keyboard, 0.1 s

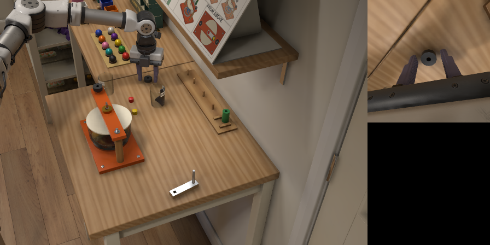R -113 1009 1356, 0 100 0, 99 0 -16, 46. Base. Camera 1028, 1 67 74, 100 -2 0

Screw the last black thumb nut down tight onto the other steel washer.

> x40
